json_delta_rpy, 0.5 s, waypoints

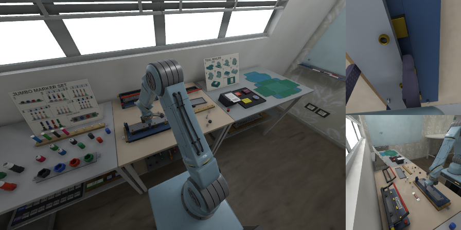R 535 100 47, -1 0 -100, -100 1 1, 62. Head -23 46. Camera 14 153 668, 64 -28 -72, -40 -92 0

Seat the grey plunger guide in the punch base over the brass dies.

{"arm": {"position": {"x": -5.9, "y": -16.8, "z": 25.7}, "rotation": {"roll": -0.2, "pitch": -0.4, "yaw": 0.0}, "grip": 0.53}, "head": {"pan": 0.1, "tilt": 0.0}}
